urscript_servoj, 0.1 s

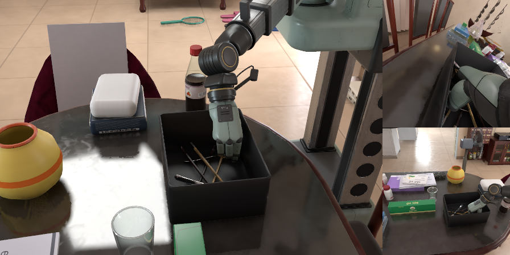R joints -50 75 96 54 30 -53 -48, 364 510 22, -10 -5 -99, 6 100 -5, 0, tips 16 38 123, 17 53 124, 6 45 63, -10 43 56. Torso joints 616. Camera 525 1231 613, -7 -82 -57, -100 9 0
servoj([-0.8708, 1.3165, 0.096, 0.054, 0.5183, -0.9317, -0.8426])
rq_move(255)
set_thumb([0.016, 0.038, 0.123])
set_index([0.017, 0.053, 0.124])
set_middle([0.006, 0.045, 0.063])
set_ring([-0.010, 0.043, 0.056])
set_torso([0.616])

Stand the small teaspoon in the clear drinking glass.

servoj([-0.8891, 1.3325, 0.099, 0.057, 0.4349, -0.9485, -0.6560])
set_thumb([0.017, 0.045, 0.121])
set_index([0.018, 0.047, 0.122])
